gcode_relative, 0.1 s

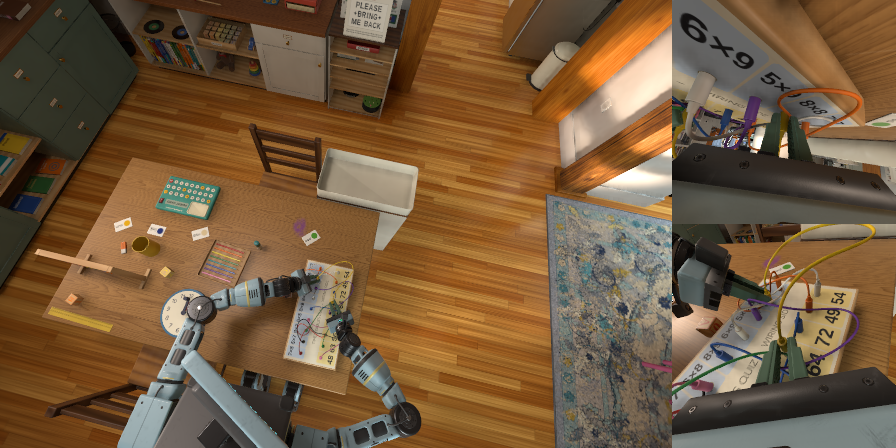R 548 -229 82, 70 47 -53, 56 -83 0, 11. L 648 -125 65, 42 -60 -68, 82 57 0, 12. Base. Camera 446 -217 1417, 34 4 -94, 21 -98 4

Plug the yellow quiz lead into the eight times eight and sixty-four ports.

T1 G91 G1 X0.0 Y0.0 Z0.0 A0.0 B0.0 C0.0 S0.0
T2 G91 G1 X0.0 Y0.0 Z0.0 A0.0 B0.0 C0.0 S0.0
